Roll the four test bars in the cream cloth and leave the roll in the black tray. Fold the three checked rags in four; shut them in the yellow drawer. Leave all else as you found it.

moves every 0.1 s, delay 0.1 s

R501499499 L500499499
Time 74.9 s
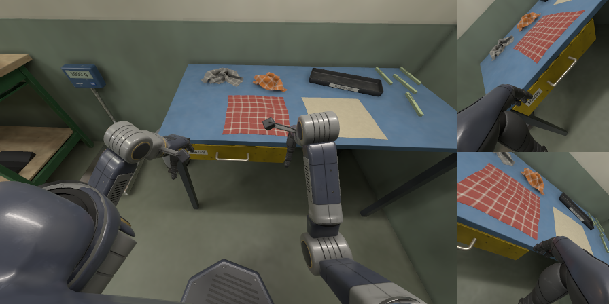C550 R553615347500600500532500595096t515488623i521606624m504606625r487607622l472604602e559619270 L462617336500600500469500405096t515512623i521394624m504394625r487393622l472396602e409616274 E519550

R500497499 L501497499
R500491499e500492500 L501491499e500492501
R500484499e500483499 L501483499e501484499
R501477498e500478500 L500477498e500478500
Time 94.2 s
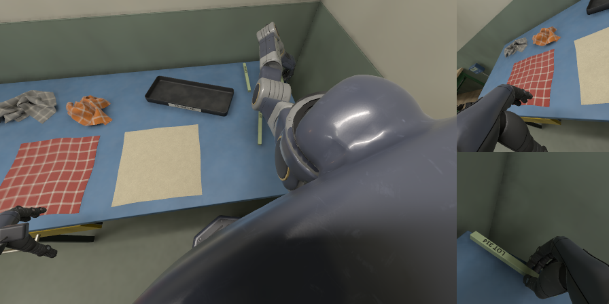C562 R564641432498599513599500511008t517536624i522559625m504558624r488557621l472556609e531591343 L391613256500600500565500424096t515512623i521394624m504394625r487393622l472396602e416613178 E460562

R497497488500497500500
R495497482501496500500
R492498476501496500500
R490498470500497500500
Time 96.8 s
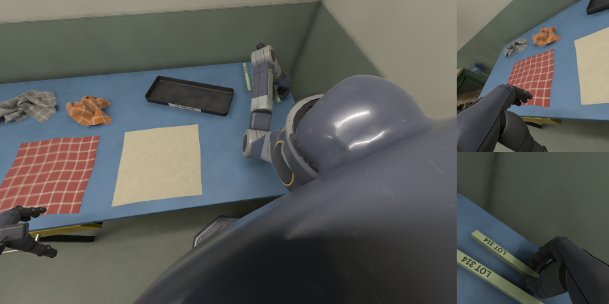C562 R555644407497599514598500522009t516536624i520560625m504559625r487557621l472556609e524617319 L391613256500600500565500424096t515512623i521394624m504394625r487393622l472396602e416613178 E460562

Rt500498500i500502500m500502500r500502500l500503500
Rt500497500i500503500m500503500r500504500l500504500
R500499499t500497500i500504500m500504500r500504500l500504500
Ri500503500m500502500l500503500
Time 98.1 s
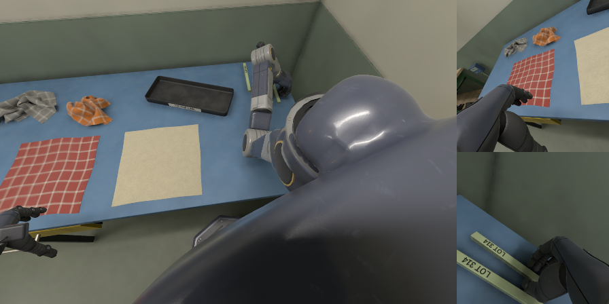C562 R555642407497599514598500522023t515528624i521566626m504566625r487566621l473569609e524617319 L391613256500600500565500424096t515512623i521394624m504394625r487393622l472396602e416613178 E460562

R500493500i500502500r500502500
R499495500t500497500i500503500m500503500r500503500l500503500
R499497501499500500500t500496500i500504500m500504500r500504500l500504500
R498498502498501500500
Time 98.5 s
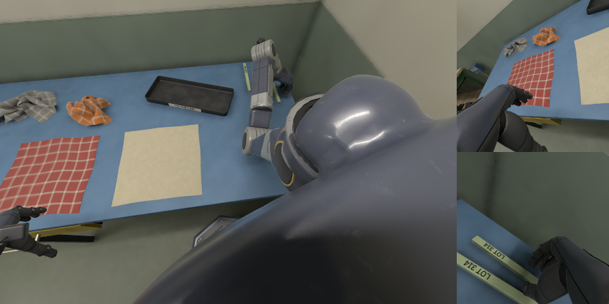C562 R555639407497599514598500522030t515524624i521569626m504569626r487570621l473572609e524616320 L391613256500600500565500424096t515512623i521394624m504394625r487393622l472396602e416613178 E460562

R497498503498502499500t500495500i500505500m500505500r500505500l500505500
R496498504498501499500i500503500m500503500r500503500l500503500
R496499505497501500500t500494500i500505500m500505500r500505500l500505500
R496499506498501500500t500497500i500503500m500503500r500503500l500503500
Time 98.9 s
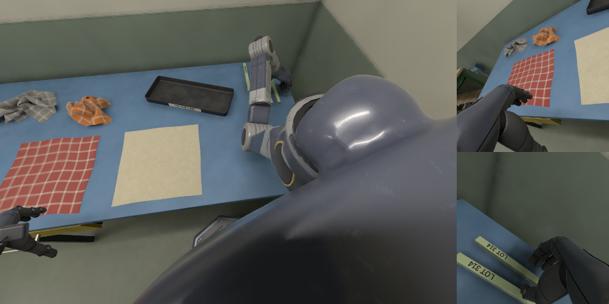C562 R554639409498599510598500520040t515519624i521574626m504575626r487575621l473577609e523614323 L391613256500600500565500424096t515512623i521394624m504394625r487393622l472396602e416613178 E460562

R496499506498501500500t500494500i500506500m500506500r500506500l500506500
R495499506498501500500t500497500i500503500m500503500r500503500l500503500
R495499506498501499500t501494500i500506500m500506500r500506500l500504500
R496499506498501499500t501497500i500503500m500503500r500503500
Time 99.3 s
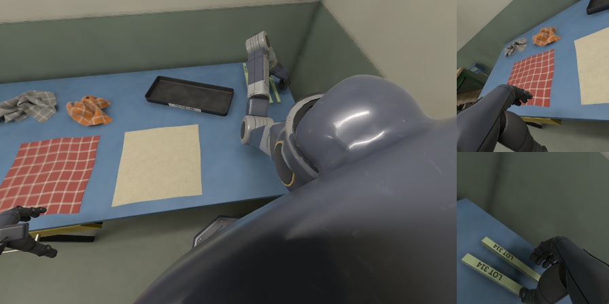C562 R551639412498600507598500519051t514514624i521580626m504580626r487581621l472583609e522610327 L391613256500600500565500424096t515512623i521394624m504394625r487393622l472396602e416613178 E460562

R496499505498501500500t500493500i500506500m500506500r500506500l501504500
R497499504498501500500t500497500i500503500m500503500r500503500l500503500
R498499503498501500500t500493500i500506500m500506500r500506500l500504499
R499500501498501500500l500504499
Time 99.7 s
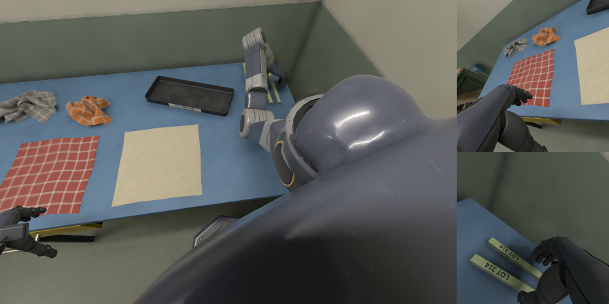C562 R550638414499600503599500517063t515508624i521586626m504586626r487586621l473587609e522606331 L391613256500600500565500424096t515512623i521394624m504394625r487393622l472396602e416613178 E460562

R500501500499501500500
R500503499t500499500
R501506499l500501500
R500509499
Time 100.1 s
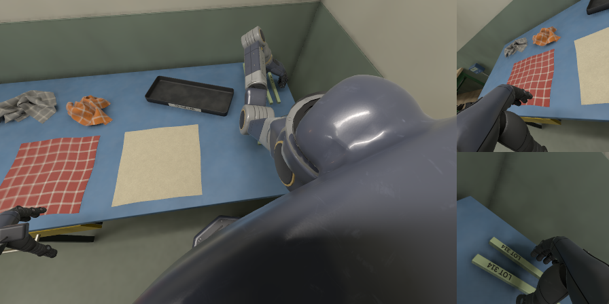C562 R549639415500600501599500516071t515503624i521590626m504590626r487590621l473592608e522605332 L391613256500600500565500424096t515512623i521394624m504394625r487393622l472396602e416613178 E460562

R500510499
R500510499
hold
R501501499
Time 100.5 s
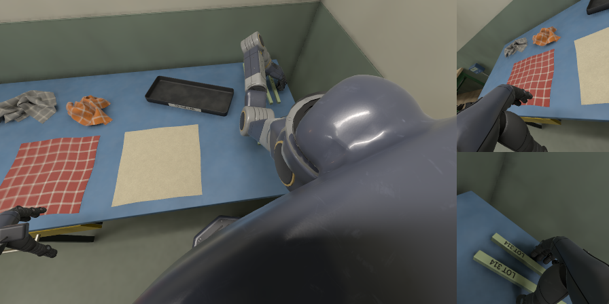C562 R549644415500600501599500516071t515503624i521590626m504590626r487590621l473591609e522606332 L391613256500600500565500424096t515512623i521394624m504394625r487393622l472396602e416613178 E460562

hold
hold
Rt500503500i500498500m500498500r500498500l500499500
Rt500507500
Rt501517500i500493500m500495499
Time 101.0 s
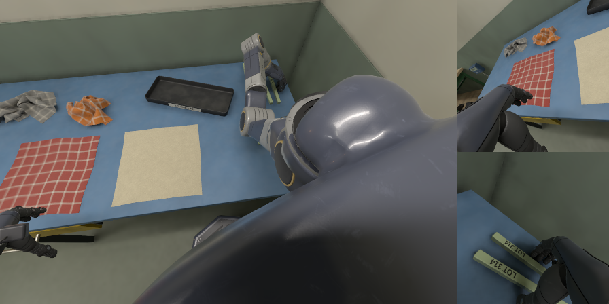C562 R549644415500600502599500516069t515505624i521589626m504589626r487589621l473589609e522606332 L391613256500600500565500424096t515512623i521394624m504394625r487393622l472396602e416613178 E460562

Rt501526498i500487500m500492499
Rt500498500i500498500m500497500r500496500l499500499
hold
Rl500497500
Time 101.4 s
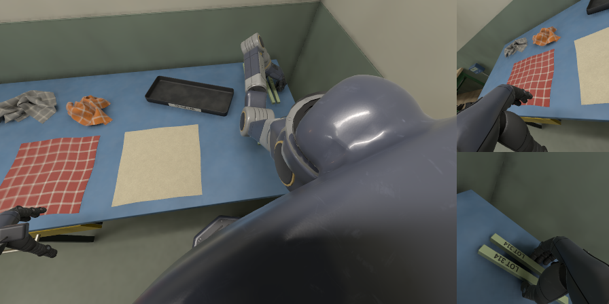C562 R549644415500600501599500516049t515519624i521581626m504583625r487586621l473585610e522606332 L391613256500600500565500424096t515512623i521394624m504394625r487393622l472396602e416613178 E460562

Rl499503499
Rt500504500i500497500m500496500r500496500l499504498
Ri500496500m500495500r500495500l499505498
Rt500505500i500496500m500495500r500495500l499503498
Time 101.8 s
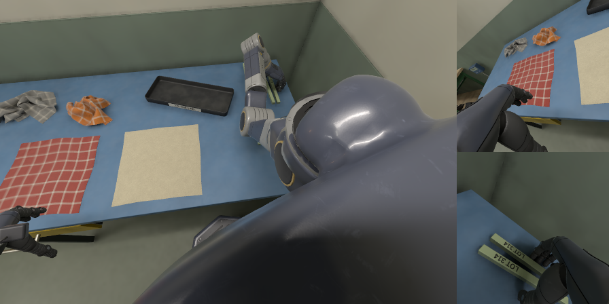C562 R549644415500600501599500516056t515512625i521583626m504582625r487583621l474583611e522606332 L391613256500600500565500424096t515512623i521394624m504394625r487393622l472396602e416613178 E460562

Rt500504500i500495500m500495500r500495500l499503498
Rt500504500i500495500m500495500r500495500l499503498
R500500499t500504500i500495500m500495500r500495500l499504498
Rt500504500i500494500m500495500r500495500l499508498
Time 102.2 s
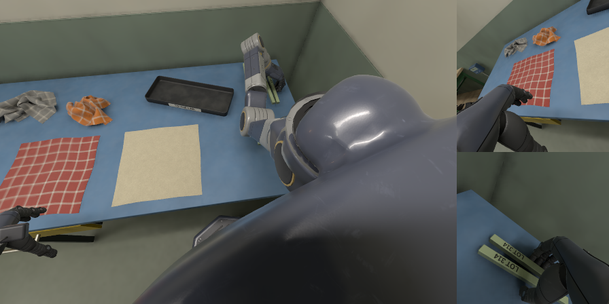C562 R549644415500600502599500516044t515517625i521577626m504576625r487576622l474582611e522606332 L391613256500600500565500424096t515512623i521394624m504394625r487393622l472396602e416613178 E460562

Rt500504500i500494500m500495500r500495500
Rt500504500i500494500m500495500r500495500
Rt500504500i500493500m500495500r500495500
Rt499504500i500493500m500495500r500495500
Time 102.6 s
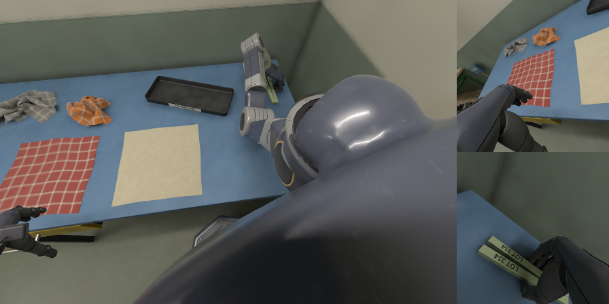C562 R549644415500600502599500516034t516522625i521571626m504570625r487570622l473590609e522606332 L391613256500600500565500424096t515512623i521394624m504394625r487393622l472396602e416613178 E460562

Rt499504500i500493500m500495500r500495500
Rt500504500i500492500m500495500r500495500
Rt500500499i500492499m500494500r500495500
Rt500505498i500496498m500499499r500493500
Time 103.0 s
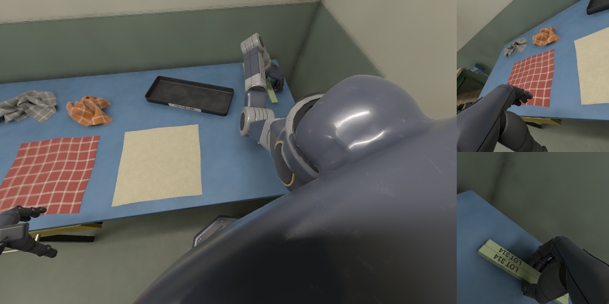C562 R549644415500600502599500516025t515524625i521564627m504565626r487565622l472590609e522606332 L391613256500600500565500424096t515512623i521394624m504394625r487393622l472396602e416613178 E460562

Rt501516496i500494497m500499498r500495500
Rt502527492i499490496m500498498r500498499l500499500
Rt503531490i499486495m501494497r501496499
Rr501495498l500499500
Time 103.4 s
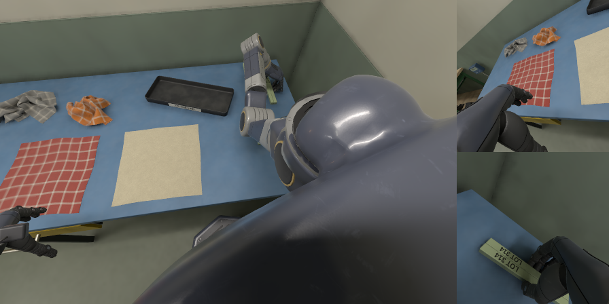C562 R549644415500600501599500516023t515526624i521563625m504564625r487563622l472589609e522606332 L391613256500600500565500424096t515512623i521394624m504394625r487393622l472396602e416613178 E460562

Rt502528491i500484495m500493498r501495498l500498500
hold
Rt501528490m500494498r500496499l500498500
Rr500497499
Rl500498500
Rr500496498
hold
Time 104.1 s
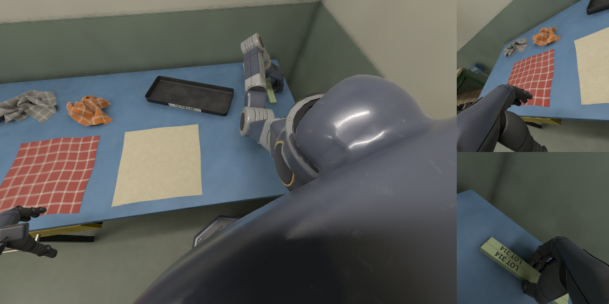C562 R549644415500600502599500516022t516526624i522563626m504563625r487562622l472584609e522606332 L391613256500600500565500424096t515512623i521394624m504394625r487393622l472396602e416613178 E460562

Rl500499500
Rr501497499l500499500
Rl500499500
Rl500499500
Rt500527490l500499500
Rl500499500
Rl500499500
Rl500499500
Rl500499500
Rl500499500
Rl500499500
Rl501499500
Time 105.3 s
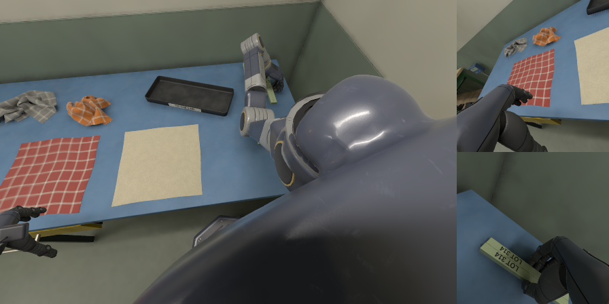C562 R549644415500600502599500516022t516526624i522563626m504563625r488563622l473580609e522606332 L391613256500600500565500424096t515512623i521394624m504394625r487393622l472396602e416613178 E460562

Rl501499500
Rl500499500
Rl500499500
Rl500499500
Rt500527491r500496498l500499500
Rl500499500
Rl500499500
Rl500499500
Rr501497499l500499500
Rl500499500
Rl500498500
Ri499485495
Rm500493497
Rt501527491l500498500
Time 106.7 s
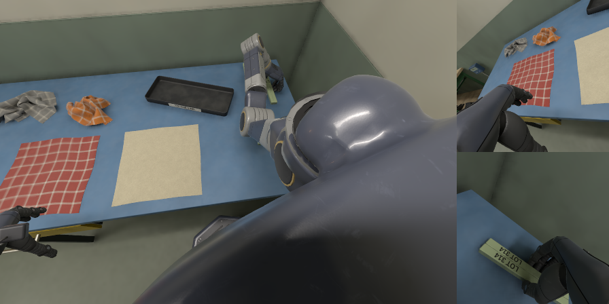C562 R549644415500600502599500516022t515526624i522563626m504564625r488563621l472575609e522606332 L391613256500600500565500424096t515512623i521394624m504394625r487393622l472396602e416613178 E460562

hold
hold
Rl500498500
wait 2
Rl501498500
Rm501493497
Rr500496499
Rl500499500
Rl500499500
hold
Rl500499500
Rt502527491l500499500
Rl500499500
Rl500499500
Rl500499500
Rl500499500
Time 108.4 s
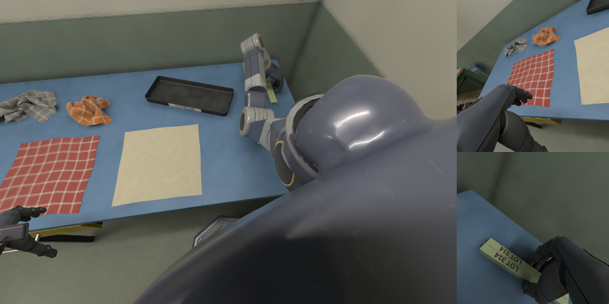C562 R549644415500600502599500516022t515526624i522563626m505563625r488563622l473569609e522606332 L391613256500600500565500424096t515512623i521394624m504394625r487393622l472396602e416613178 E460562

Rr500496498l500499500
Rl500499500
Rl500498500
hold
Rr500497499l500498500
hold
Rl500498500
hold
Rl500498500
hold
Rl500498500
hold
Rl500498500
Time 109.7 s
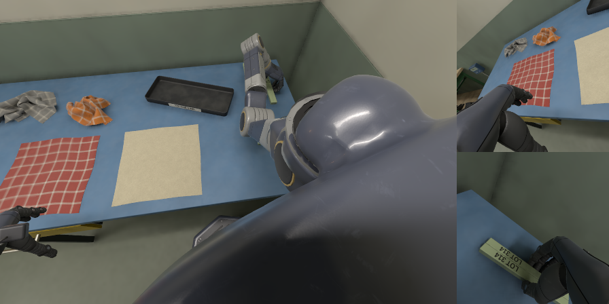C562 R549644415500600502599500516022t515526624i522563626m505563625r487563621l472563609e522606332 L391613256500600500565500424096t515512623i521394624m504394625r487393622l472396602e416613178 E460562

hold
Rr501496499l501498500
hold
Rl500498500
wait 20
R500494499
R500489498
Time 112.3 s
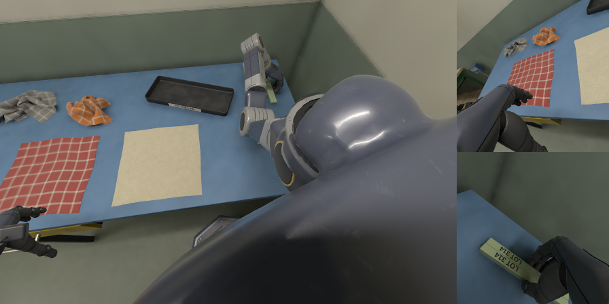C562 R549644415500600502599500516022t515526624i522563626m505563625r488563621l472560609e522606332 L391613256500600500565500424096t515512623i521394624m504394625r487393622l472396602e416613178 E460562

R499487498
R498487497
R498488496
R497489496500499500500
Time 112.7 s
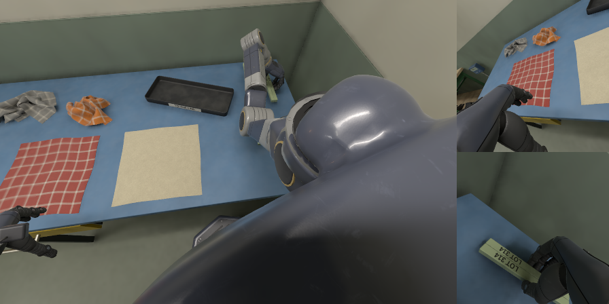C562 R549640414500600501599500516022t515526624i522563626m505563625r488563621l472560609e521606332 L391613256500600500565500424096t515512623i521394624m504394625r487393622l472396602e416613178 E460562

R495491493500495500500
R492491490500491500500
R488491486500489500500
R484491481500489500500
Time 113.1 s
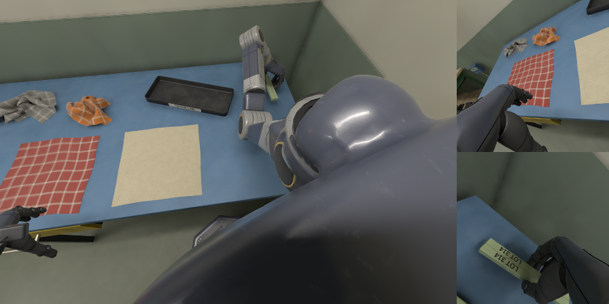C562 R546636411499600501597500523022t515526624i522563626m505563625r488563621l472560609e521608329 L391613256500600500565500424096t515512623i521394624m504394625r487393622l472396602e416613178 E460562

R479492477500489500500
R476492474500489500500
R472493470500489500500
R470493468500489500500
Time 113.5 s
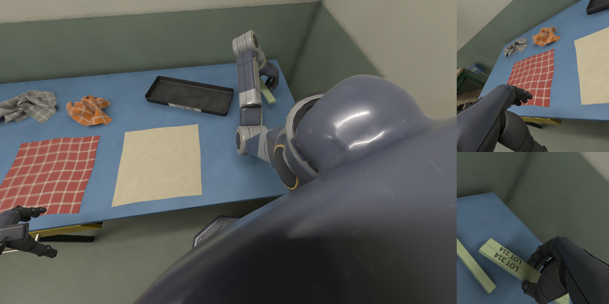C562 R537633402499600502592500539022t515526624i522563626m505563625r488563621l472560609e519616320 L391613256500600500565500424096t515512623i521394624m504394625r487393622l472396602e416613178 E460562

R468493466500489500500
R466494464499489500500
R465494463499489500500
R464494463500489500500
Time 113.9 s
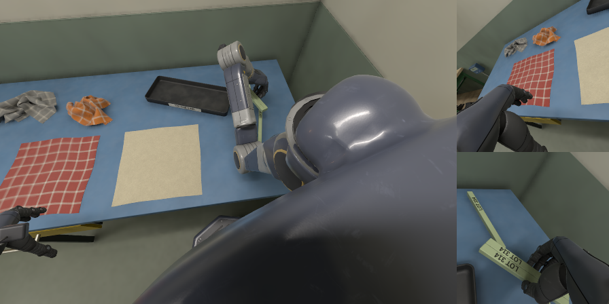C562 R523630387500600502584499555022t515526624i522563626m505563625r488563621l472560609e518622308 L391613256500600500565500424096t515512623i521394624m504394625r487393622l472396602e416613178 E460562

R464495463500489501500
R464496463499489501500
R465496464499489500500
R467497465499489500500r500496498
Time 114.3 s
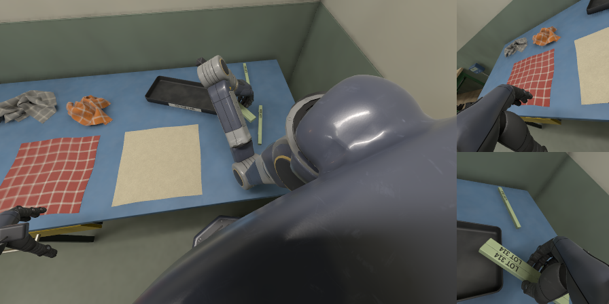C562 R507628371499600502573500568022t515526624i522563626m505563625r488563621l472560609e518626299 L391613256500600500565500424096t515512623i521394624m504394625r487393622l472396602e416613178 E460562

R468498468499489500500e496503485
R469499470500489500500e491502482
R472499472500489501500m500494498r500497499e491502482
R473499473499489501500e493501484
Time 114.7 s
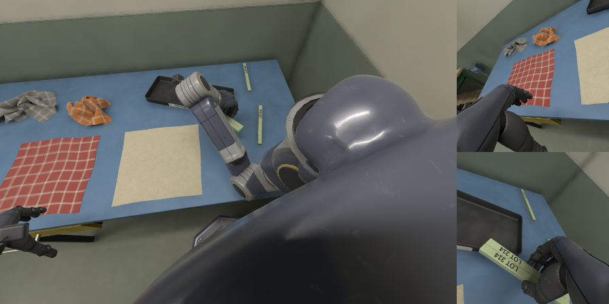C562 R492627357499600501560499580022t515526624i522563626m505563625r488563621l472560609e516627291 L391613256500600500565500424096t515512623i521394624m504394625r487393622l472396602e416613178 E460562

R474501474499489500500e495500486
R474502475500489500500e497501488
R473502475500489500500e498501490
R473502474500488500500e499500492
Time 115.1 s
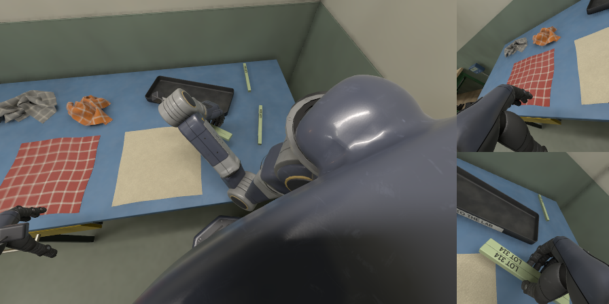C562 R480628345499600501546500589022t515526624i522563626m504563625r487563621l472560609e515628285 L391613256500600500565500424096t515512623i521394624m504394625r487393622l472396602e416613178 E460562

R474503475500488500500
R474504475499489501500
R474505475499489501500
R474505476500489500500r501497499
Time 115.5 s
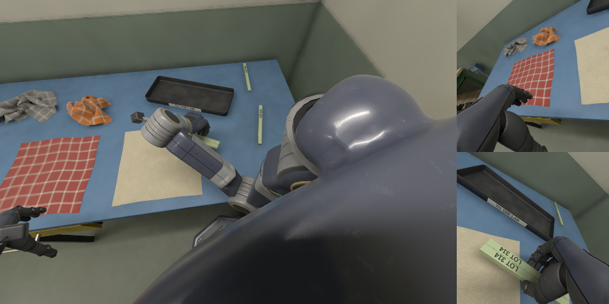C562 R468630334499600500529500596022t515526624i522563626m504563625r487563621l472560609e515628282 L391613256500600500565500424096t515512623i521394624m504394625r487393622l472396602e416613178 E460562

R474506476500489500500
R474506476500488501500
R474506476500488501500r500497499
R475507477499489500500
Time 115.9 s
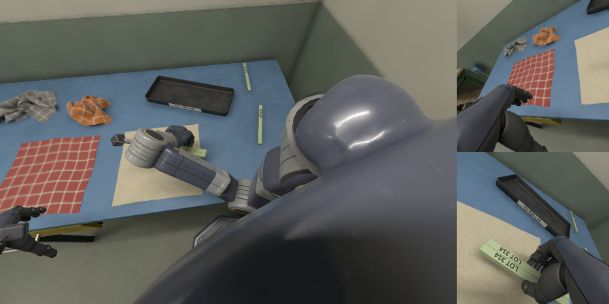C562 R455633323499600500512500599022t515526624i522563626m504564625r488563621l472560609e514628280 L391613256500600500565500424096t515512623i521394624m504394625r487393622l472396602e416613178 E460562

R475508477499489500500
R475509477500489501500
R475509477500489501500m500493497
R477509479500489500500
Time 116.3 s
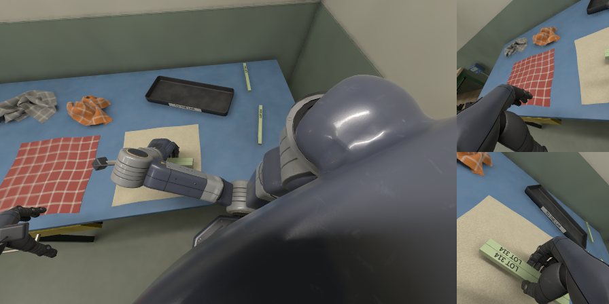C562 R444637313499600500495500600022t515526624i522563626m504564625r488563621l472560609e512627279 L391613256500600500565500424096t515512623i521394624m504394625r487393622l472396602e416613178 E460562

R486505488500493500500
R496501496
L502499500
hold
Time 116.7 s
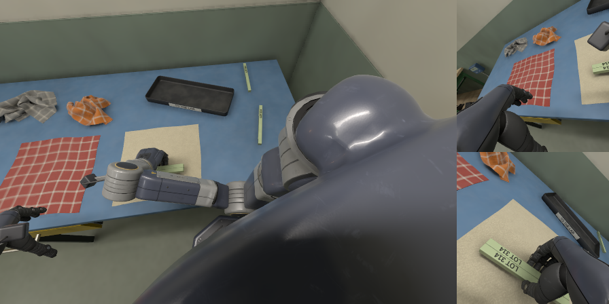C562 R437639307499600500484500599022t515526624i522563626m504563625r488563621l472560609e510627279 L391613256500600500565500424096t515512623i521394624m504394625r487393622l472396602e416613178 E460562

hold
R502499500
hold
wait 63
R502501500t501528490
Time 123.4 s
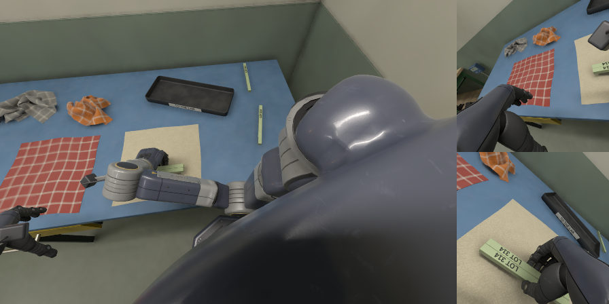C562 R437639307499600500485500599022t515526624i522563626m504563625r488563621l472560609e510627279 L391613256500600500565500424096t515512623i521394624m504394625r487393622l472396602e416613178 E460562

R502503500
R502504500
R502504500i498484494
R502504500
